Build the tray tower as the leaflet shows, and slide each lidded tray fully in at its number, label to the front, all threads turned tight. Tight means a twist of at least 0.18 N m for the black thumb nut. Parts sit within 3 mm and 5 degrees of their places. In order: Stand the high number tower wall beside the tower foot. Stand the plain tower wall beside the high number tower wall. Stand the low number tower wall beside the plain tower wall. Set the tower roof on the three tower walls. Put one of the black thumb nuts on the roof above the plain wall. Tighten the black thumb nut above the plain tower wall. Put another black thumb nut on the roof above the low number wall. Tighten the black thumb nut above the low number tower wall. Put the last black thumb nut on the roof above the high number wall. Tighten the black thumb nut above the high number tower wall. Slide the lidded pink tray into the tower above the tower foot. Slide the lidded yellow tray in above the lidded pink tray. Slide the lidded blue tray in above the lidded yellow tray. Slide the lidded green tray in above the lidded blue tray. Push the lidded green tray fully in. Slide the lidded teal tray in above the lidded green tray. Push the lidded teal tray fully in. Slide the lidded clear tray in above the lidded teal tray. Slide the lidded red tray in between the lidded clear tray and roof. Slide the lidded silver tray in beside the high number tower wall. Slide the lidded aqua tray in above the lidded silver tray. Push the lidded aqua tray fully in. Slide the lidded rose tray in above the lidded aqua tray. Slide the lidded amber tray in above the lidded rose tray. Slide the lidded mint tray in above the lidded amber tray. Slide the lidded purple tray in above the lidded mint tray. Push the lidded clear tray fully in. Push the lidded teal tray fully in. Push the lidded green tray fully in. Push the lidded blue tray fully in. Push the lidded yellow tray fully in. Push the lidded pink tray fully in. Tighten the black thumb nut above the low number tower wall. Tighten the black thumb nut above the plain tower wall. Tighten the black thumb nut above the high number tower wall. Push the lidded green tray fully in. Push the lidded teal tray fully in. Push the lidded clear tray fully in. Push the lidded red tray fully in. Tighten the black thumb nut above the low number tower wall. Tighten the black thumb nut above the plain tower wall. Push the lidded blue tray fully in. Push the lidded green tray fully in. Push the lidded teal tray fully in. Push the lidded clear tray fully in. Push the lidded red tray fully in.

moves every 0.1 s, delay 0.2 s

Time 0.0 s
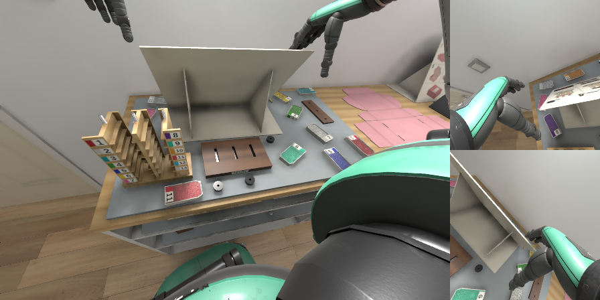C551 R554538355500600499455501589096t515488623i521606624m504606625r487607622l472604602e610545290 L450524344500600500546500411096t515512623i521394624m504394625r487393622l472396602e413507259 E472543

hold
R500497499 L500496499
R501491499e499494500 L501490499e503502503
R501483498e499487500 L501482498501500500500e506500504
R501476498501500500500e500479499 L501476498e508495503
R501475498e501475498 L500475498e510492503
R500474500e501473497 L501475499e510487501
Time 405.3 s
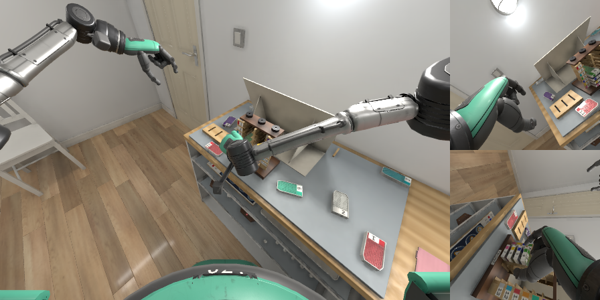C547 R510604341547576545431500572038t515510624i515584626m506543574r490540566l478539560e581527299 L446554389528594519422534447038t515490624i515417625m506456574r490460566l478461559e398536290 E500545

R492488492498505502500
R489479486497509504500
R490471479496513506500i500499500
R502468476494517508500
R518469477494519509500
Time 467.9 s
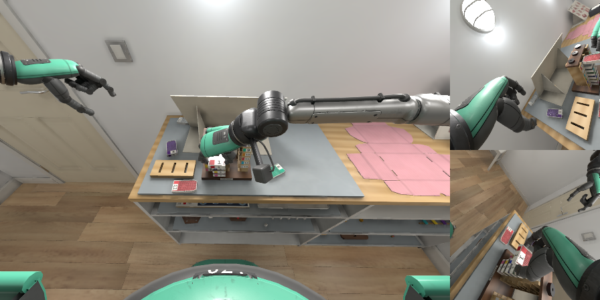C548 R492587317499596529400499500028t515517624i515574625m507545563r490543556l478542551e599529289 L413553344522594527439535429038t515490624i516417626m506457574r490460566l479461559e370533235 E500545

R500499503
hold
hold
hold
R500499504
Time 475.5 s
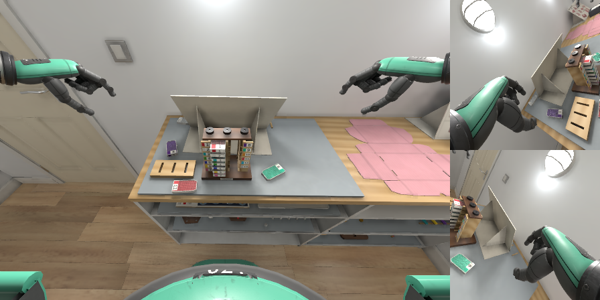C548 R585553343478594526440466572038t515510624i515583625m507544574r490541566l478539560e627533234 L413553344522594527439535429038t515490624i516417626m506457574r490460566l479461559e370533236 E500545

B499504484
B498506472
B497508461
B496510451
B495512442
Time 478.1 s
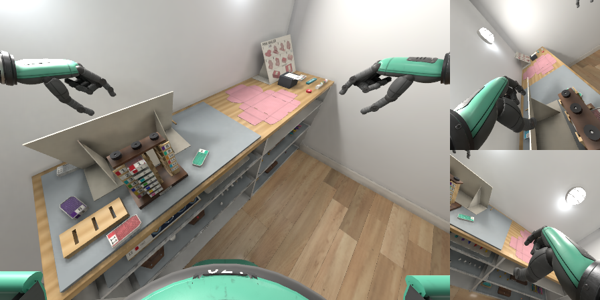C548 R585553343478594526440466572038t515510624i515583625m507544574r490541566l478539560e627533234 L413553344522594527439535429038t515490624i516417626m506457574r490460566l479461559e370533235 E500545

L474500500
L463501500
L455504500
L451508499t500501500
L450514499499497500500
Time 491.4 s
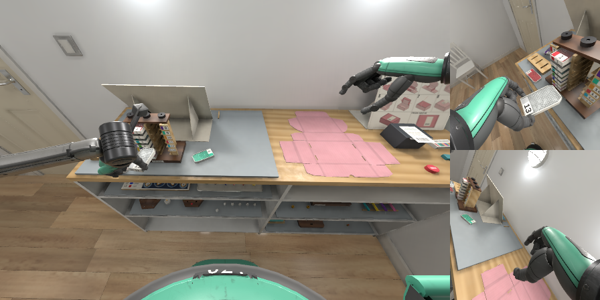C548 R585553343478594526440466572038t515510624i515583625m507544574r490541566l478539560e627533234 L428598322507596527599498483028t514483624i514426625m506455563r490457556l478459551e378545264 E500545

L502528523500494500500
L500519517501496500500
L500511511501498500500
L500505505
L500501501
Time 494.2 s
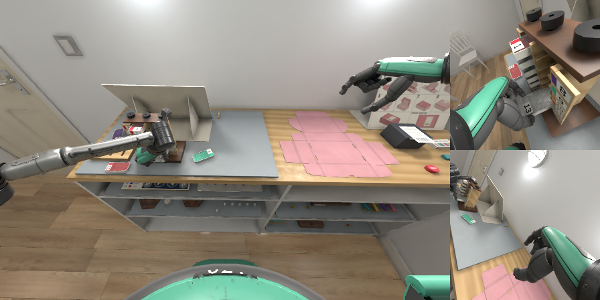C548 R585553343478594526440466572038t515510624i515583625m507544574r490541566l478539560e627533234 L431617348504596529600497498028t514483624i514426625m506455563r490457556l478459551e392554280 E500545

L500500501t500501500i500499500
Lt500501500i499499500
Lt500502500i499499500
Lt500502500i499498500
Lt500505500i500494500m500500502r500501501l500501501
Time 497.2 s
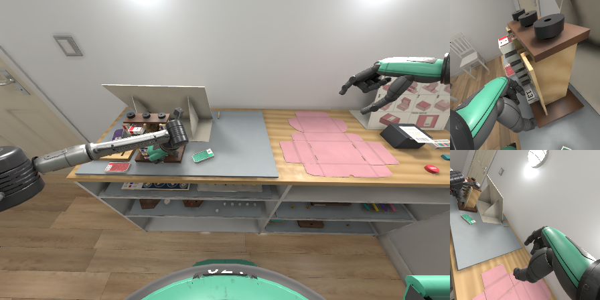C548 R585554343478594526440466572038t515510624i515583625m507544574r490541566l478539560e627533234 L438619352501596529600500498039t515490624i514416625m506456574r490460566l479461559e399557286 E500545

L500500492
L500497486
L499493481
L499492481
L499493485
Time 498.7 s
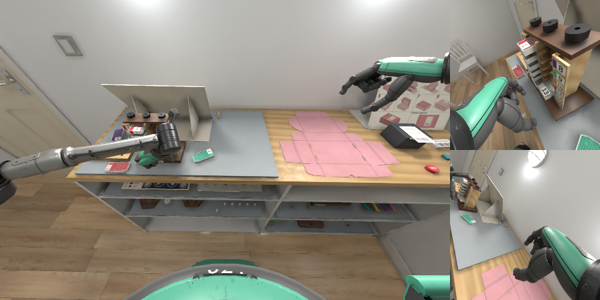C548 R585553343478594526440466572038t515510624i515583625m507544574r490541566l478539560e627533234 L437609340502596528599502484039t515490624i515417625m506456574r490460566l479461559e389551279 E500545

L495457492499527505500e478475475
L495457494499528506500e478475472
L495458497499528506500
L494458500500528506500
L493458504501527506500
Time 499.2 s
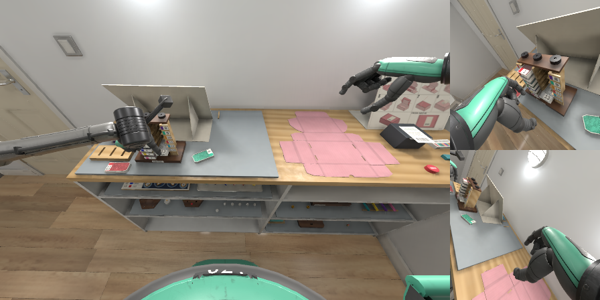C548 R585553343478594526440466572038t515510624i515583625m507544574r490541566l478539560e627533234 L435589337505597524582510444039t515490624i515417625m506456574r490460566l479461559e380541269 E500545

L493458507501527506500
L492460512502528505500
L491462516502528505500
L491465519503526505500
L491468521503525504500
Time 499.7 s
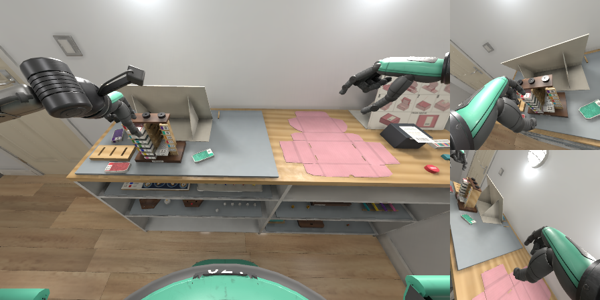C548 R585553343478594526440466572038t515510624i515583625m507544574r490541566l478539560e627533234 L432567340507597522542518411039t515490624i515416625m506456574r490460566l479461559e373534253 E500545

L490470521504524503500
L488472520504523503500
L486478516504522503500
L485483511504522503500
L483492502504521502500
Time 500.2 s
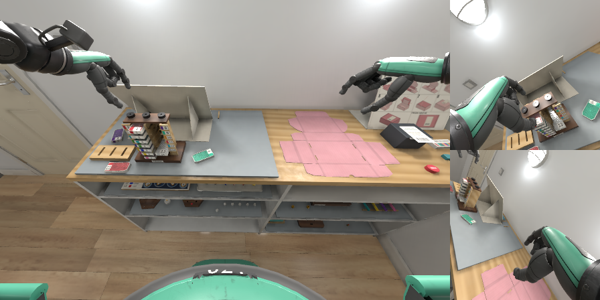C548 R585553343478594526440466572038t515510624i515583625m507544574r490541566l478539560e627533234 L426549351510597524497524403039t515490624i515416625m506456574r490460566l479461559e372532249 E500545

L482500494504520501500
L483509486504520501500
L484514482504520501500
L487516482504518501500
L490515484503515501500
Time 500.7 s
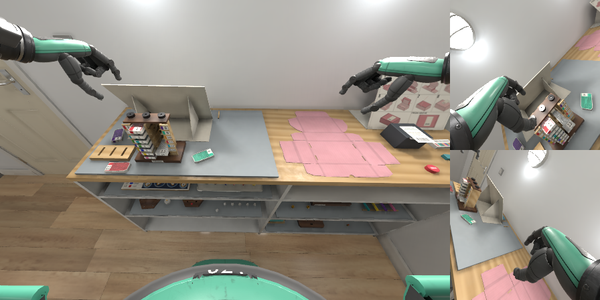C548 R585553343478594526440466572038t515510624i515583625m507544574r490541566l478539560e627533234 L418546351517595526460530414039t515490624i515416625m506456574r490460566l479461559e370532243 E500545

L493511489502511500500
L496506493502507500500
hold
hold
hold
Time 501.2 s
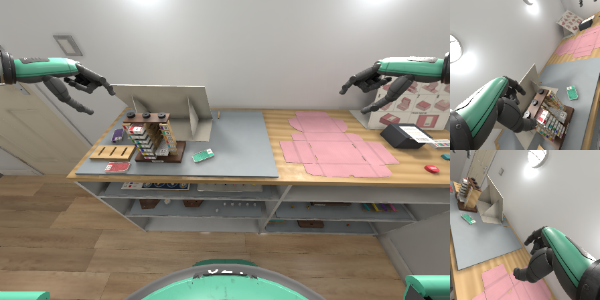C548 R585553343478594526440466572038t515510624i515583625m507544574r490541566l478539560e627533234 L413553344522594527440535428039t515490624i515416625m506456574r490460566l479461559e370532235 E500545

L500500500 B501500504
B503499515
B506499532
B509499547
B511498559
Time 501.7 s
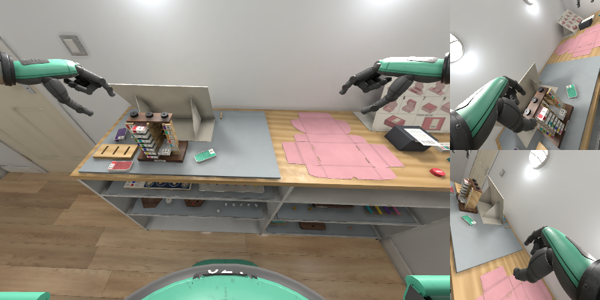C547 R585553343478594526440466572038t515510624i515583625m507544574r490541566l478539560e627533232 L413553343522594527440535428039t515490624i515416625m506456574r490460566l479461559e370532236 E500545

B513498566
B513498568
B513499565
B511499559
B509499548
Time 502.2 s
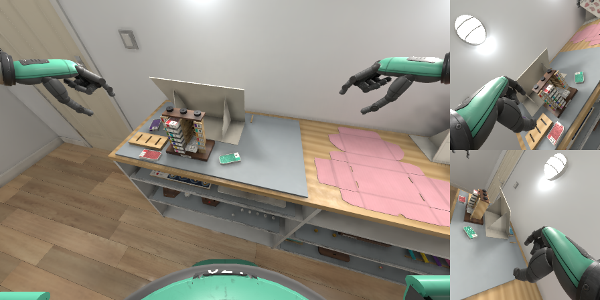C548 R585553343478594526440466572038t515510624i515583625m507544574r490541566l478539560e627533230 L413553343522594527440535428039t515490624i515416625m506456574r490460566l479461559e370532237 E500545

B506499534
B503499517
B502499510
B503498518
B506496535
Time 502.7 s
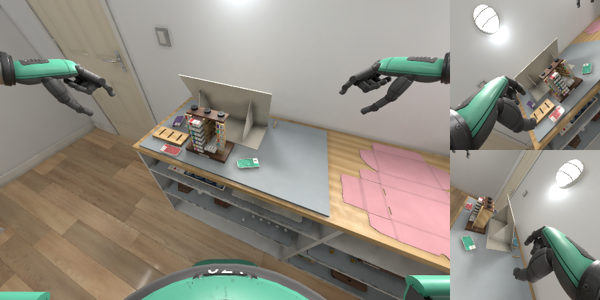C548 R585553343478594526440466572038t515510624i515583625m507544574r490541566l478539560e627533234 L413553343522594527440535428039t515490624i515416625m506456574r490460566l479461559e370532234 E500545

B508495550
B510494561
B511494567
B512493568
B511494564
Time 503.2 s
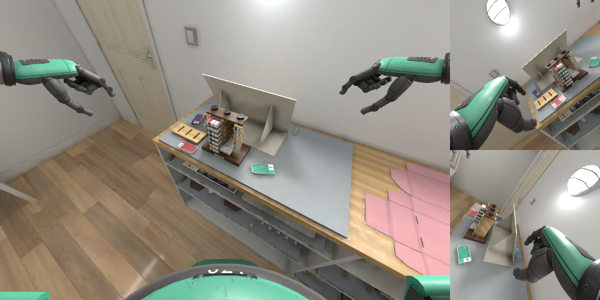C548 R585553343478594526440466572038t515510624i515583625m507544574r490541566l478539560e627533230 L413553343522594527440535428039t515490624i515416625m506456574r490460566l479461559e369532237 E500545

B509494556
B507496544
B505497529
B502499513
hold
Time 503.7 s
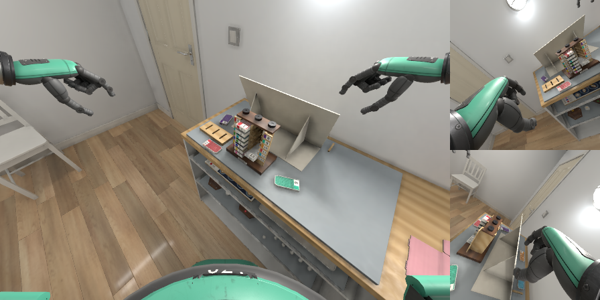C548 R585553343478594526440466572038t515510624i515583625m507544574r490541566l478539560e627533232 L413553343522594527440535428039t515490624i515416625m506456574r490460566l479461559e370532235 E500545

hold
hold
hold
hold
R502501506499502501500
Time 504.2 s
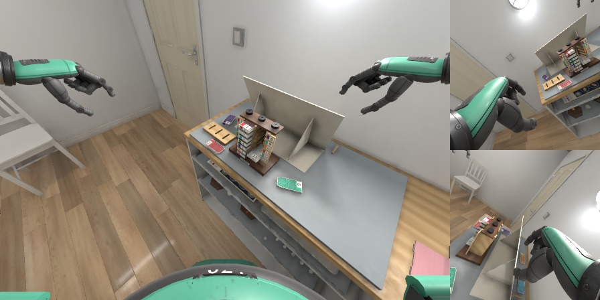C548 R585553343478594526440466572038t515510624i515583625m507544574r490541566l478539560e627533234 L413553343522594527440535428039t515490624i515416625m506456574r490460566l479461559e370532235 E500545

R505503513497506502500
R509507524495511503500
R514510534493515505500t500501500i501499500
R517514542492519507500
R519518546491521508500i500499500
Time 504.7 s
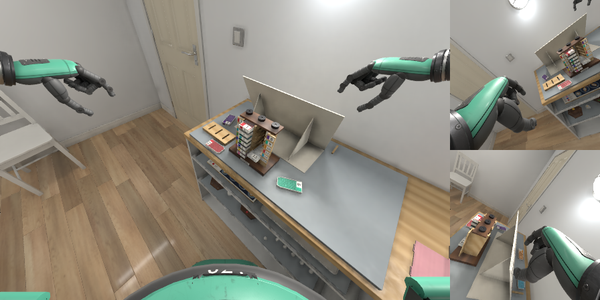C548 R587555351477595523450468580038t515510624i515583625m507544574r490541566l478539560e627533238 L413553343522594527440535428039t515490624i515416625m506456574r490460566l479461559e370532235 E500545

R520523545491522509500
R521528541492523510500
R520535536494523510500
R520540531495523511500e492504520
R519544526495523511500
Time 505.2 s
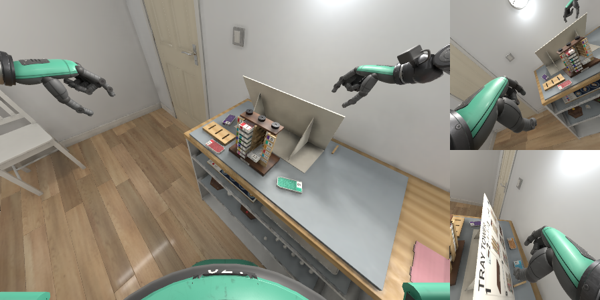C548 R598570375468593519494479597037t515511624i515582625m507544574r490541566l478539560e622534258 L413553343522594527440535428039t515490624i515416625m506456574r490460566l479461559e370532235 E500545

R519546522496523511500
R518550518497523512500
R517552515498524512500
R516552514499524512500
R516551513500523512500
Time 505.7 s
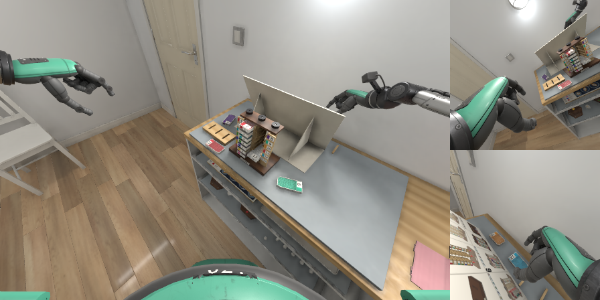C548 R606592386459587526534489593037t515511624i515582625m507544574r490541566l478539560e618538266 L413553343522594527440535428039t515490624i515416625m506456574r490460566l479461559e370532235 E500545

R515548511501520511500e485514518
R513542510502518510500e484514518
R510529508502514507500
R506519504501509504500
R504508502
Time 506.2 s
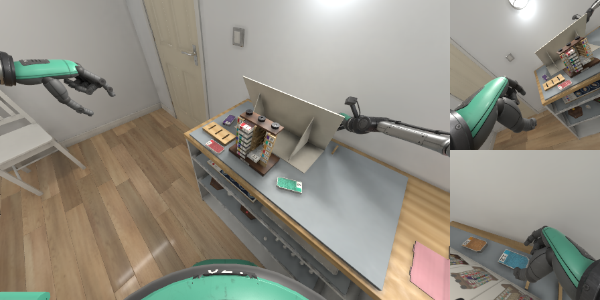C548 R613616393454578542566499575037t515511624i515582625m507544574r490541566l478539560e611546275 L413553343522594527440535428039t515490624i515416625m506456574r490460566l479461559e370532235 E500545

R502503501
hold
R500500500
hold
hold
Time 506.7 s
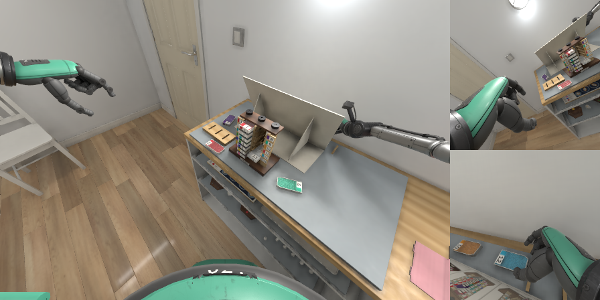C548 R614620394455577545570500571037t515511624i515582625m507544574r490541566l478539560e609549277 L413553343522594527440535428039t515490624i515416625m506456574r490460566l479461559e370532235 E500545

R499504500
R497509500
R495515501500501501500
R494519502
R495519503
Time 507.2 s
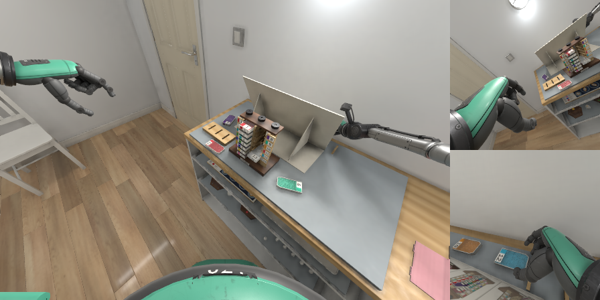C548 R613622394455577545570500571037t515511624i515582625m507544574r490541566l478539560e608550278 L413553343522594527440535428039t515490624i515416625m506456574r490460566l479461559e370532235 E500545

R496517503500500499500t500503500i500497500
R498513502t500505500i500495500
R499508501i500495500
Rt500504500i500495500
R500501500t500504500i500495500
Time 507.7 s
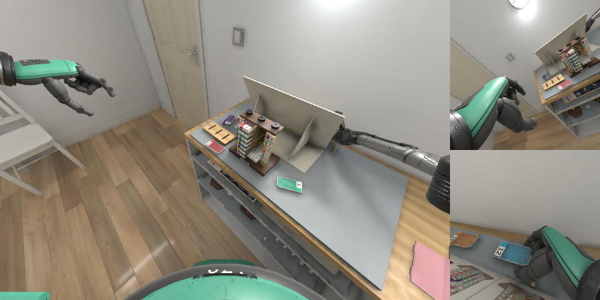C548 R611631395455577546571500571032t515514624i515579625m507544574r490541566l478539560e603557281 L413553343522594527440535428039t515490624i515416625m506456574r490460566l479461559e370532235 E500545

Ri500498500
R500500500t500506499i501494499l500500499
Rt501513498i502486497m500500497r500500497l500500497
Rt501520496i502480495l501500497
R500497500i502481496m500500497r500500497
R500494500t501521496i502480496m500500497r500500497l501501498
R500488500m500500497l501501498
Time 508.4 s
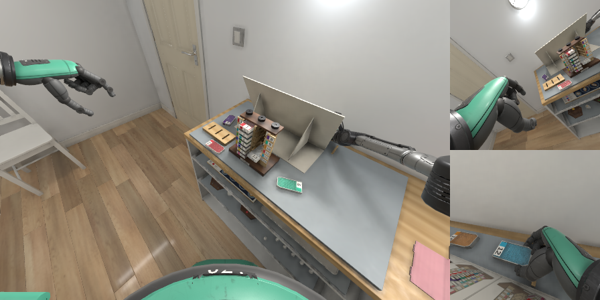C548 R611632395455577546571500571027t515517624i515574625m507544571r490541563l479539557e602558281 L413553343522594527440535428039t515490624i515416625m506456574r490460566l479461559e370532235 E500545

R500484500m500500497r500500497l500500498
R500484500m500500497r500500497l500500498
R499488499
R499493499m500500497r500501497l500501498
R500497500
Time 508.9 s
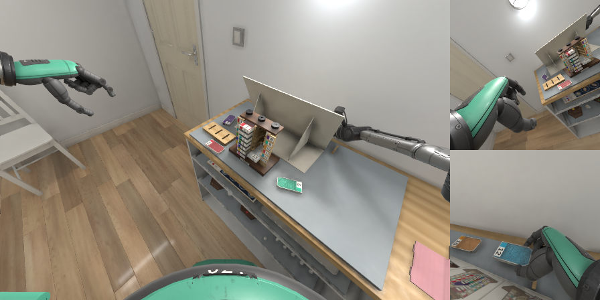C548 R611625395455577546571500570027t515517624i515574625m507544567r490541559l479540554e605552280 L413553343522594527440535428039t515490624i515416625m506456574r490460566l479461559e370532235 E500545

hold
Rm500501498r499501499l500501499
R500499499
R504499495
R509499490
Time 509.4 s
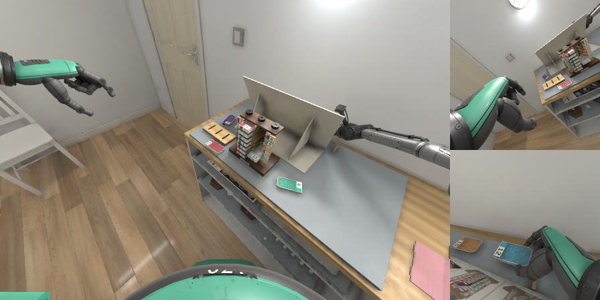C548 R611624395455577546571500570027t515517624i515574625m507544563r490542557l478541552e606551280 L413553343522594527440535428039t515490624i515416625m506456574r490460566l479461559e370532235 E500545

R518498482
R525497474
R531496465
R533495460
R531495460500499500500
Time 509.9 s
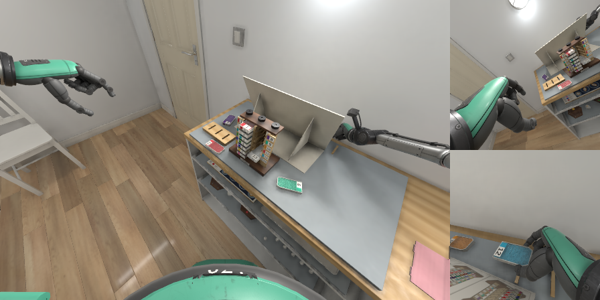C548 R620623386455577546571500570027t515517624i515574625m507545563r490542557l478542552e612549273 L413553343522594527440535428039t515490624i515416625m506456574r490460566l479461559e370532235 E500545

R525495463500498500500
R519495469500496500500
R515495475500494500500
R512496479500491500500
R510496480500489500500
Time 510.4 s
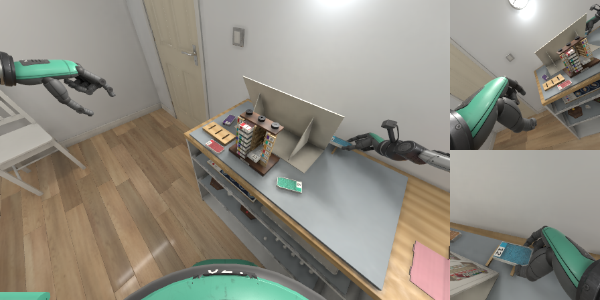C548 R634621367453577544568500573027t515517624i515574625m507545563r490542557l478542552e622548255 L413553343522594527440535428039t515490624i515416625m506456574r490460566l479461559e370532235 E500545

R511495477500485500500
R512494473500482500500
R512493466501478500500
R510492460501475500500e501505495
R505494456500473499500e500508495
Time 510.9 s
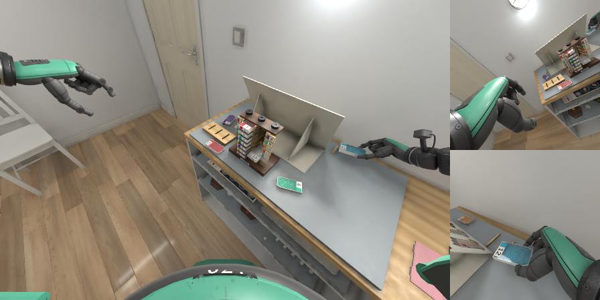C548 R640619351442576528543500590027t515517624i515574625m507545563r490542557l478542552e624550247 L413553343522594527440535428039t515490624i515416625m506456574r490460566l479461559e370532235 E500545

R497498453500471499500e499509496
R487501454500470500500e499506496
R477503457499470500500
R468505463499470500500
R461507468499470500500
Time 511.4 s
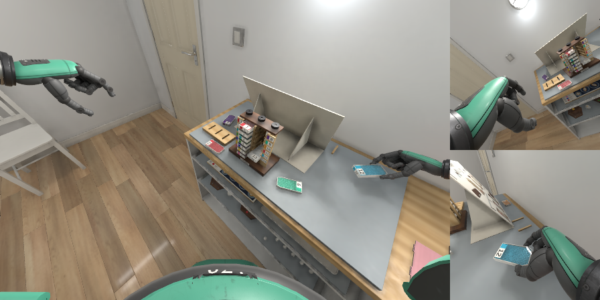C548 R638617328436577500498499600027t515517624i515574625m507545563r490542557l478542552e624552244 L413553343522594527440535428039t515490624i515416625m506456574r490460566l479461559e370532235 E500545

R456509471499470499500
R454510473499471499500
R456510476499473500500
R462508480499477500500t503521496r500501499l500500499
R472506486499483500500
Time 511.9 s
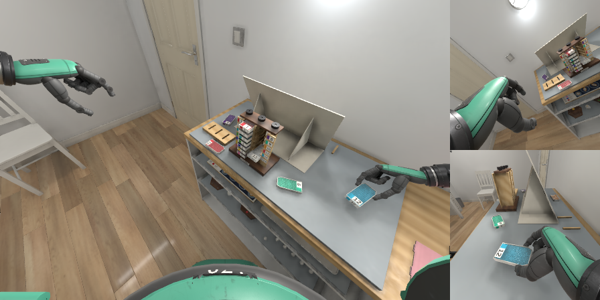C548 R615621309447577464444499583027t515517624i515574625m507545563r490542557l478542552e625550241 L413553343522594527440535428039t515490624i515416625m506456574r490460566l479461559e370532235 E500545

R483504491499490500500
R492502496499495500500
hold
R500500500
hold
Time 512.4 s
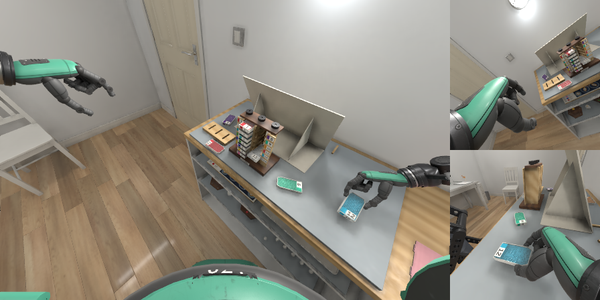C548 R607623305454576455430500571027t516517624i515574625m507545563r490543556l478542551e625550241 L413553343522594527440535428039t515490624i515416625m506456574r490460566l479461559e370532235 E500545

hold
R499502499
R499505499
R499508499
R498511499
R497513498
R498513498t500521496
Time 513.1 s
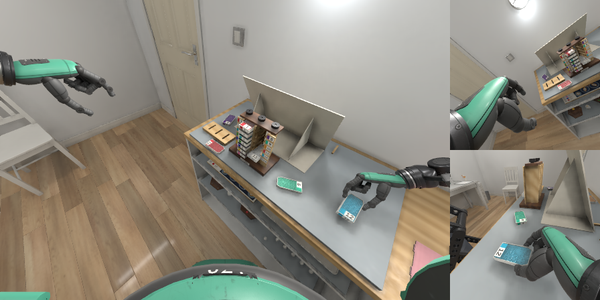C548 R607625304454576455430500571027t516517624i515574625m507545563r490543556l478542551e624551241 L413553343522594527440535428039t515490624i515416625m506456574r490460566l479461559e370532235 E500545

R499510498
R499506499t501516497i502485497
Rt501505499i501495499
Rt501499500i500501500
Rt501499500i500501500
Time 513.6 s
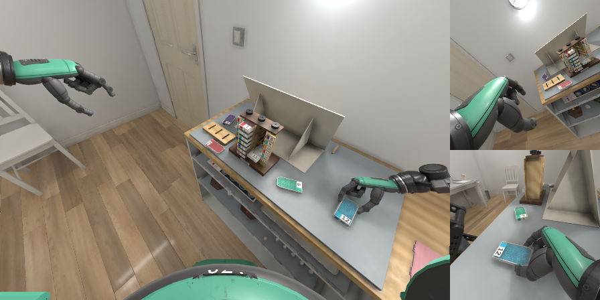C548 R606631303454576455430500571027t515517624i515574625m507545563r490543556l478542551e623555242 L413553343522594527440535428039t515490624i515416625m506456574r490460566l479461559e370532235 E500545

Rt501498500i500502500
Rt500498500i500502500
Rt500496500i500505500m500500502r500499501l500499501
Rt499497500i500504500m500499506r500499502
Rt499499500r500498506l501498505
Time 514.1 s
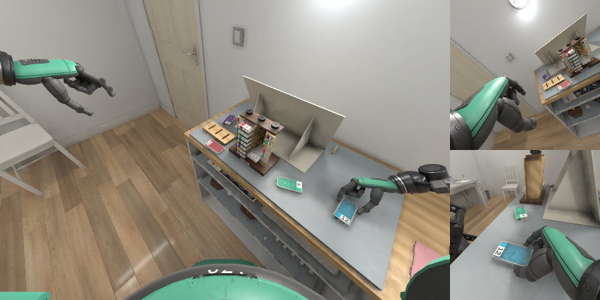C548 R606631303454576455430500571032t516514624i515577625m507545563r490543556l478542551e623555242 L413553343522594527440535428039t515490624i515416625m506456574r490460566l479461559e370532235 E500545

Rm500500506r500499504l501499504
Rm500500506l501499506
Rr500498503
Rr500498503l501499504
R501498500r500499503l500500502
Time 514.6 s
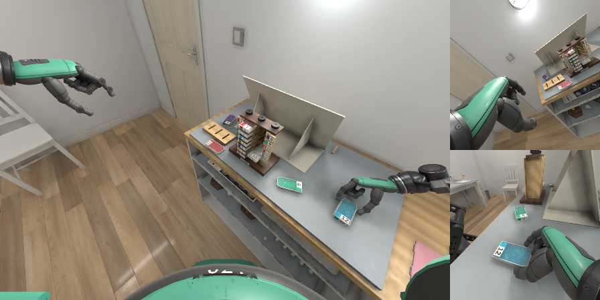C548 R606631303454576455430500571035t515512624i515581625m507544571r490541561l478540556e623555242 L413553343522594527440535428039t515490624i515416625m506456574r490460566l479461559e370532235 E500545

R501497500m500500501r500500502
R501496501
R500495501r500501501
R501495501r500501501l501500500
R501497500r500501501
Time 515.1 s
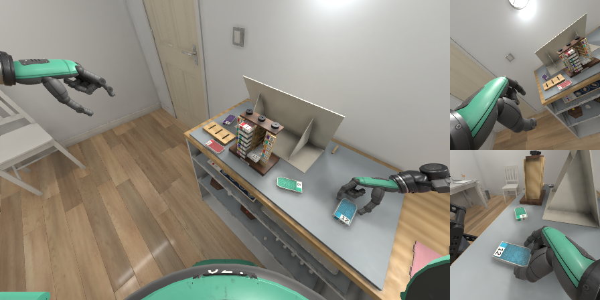C548 R606629304454576455430500571035t515512624i515581625m507544574r490539565l478539559e623554242 L413553343522594527440535428039t515490624i515416625m506456574r490460566l479461559e370532235 E500545

hold
hold
R499494502 L506502498501502501500
R497487504 L514505496501505502500
R496476507 L525509492502509504500
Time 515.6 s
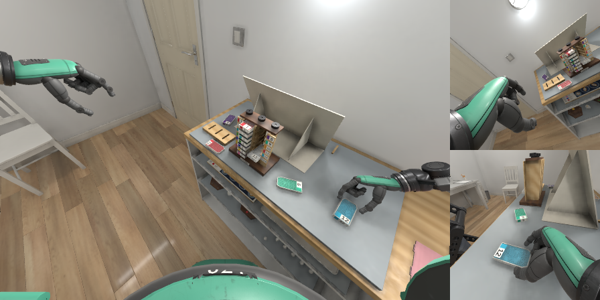C548 R606628304454576455430500571035t515512624i515581625m507544574r490540566l479539560e624554242 L413553343522594527440535428039t515490624i515416625m506456574r490460566l479461559e370532235 E500545

R494467510 L536512489503512506500
R493458513501500500500 L545516487505515508500
R491453514502500500500 L550518485506517508500
R490452515505501499500 L552519484506518508500
R490452516508503497500 L551519484506518508500
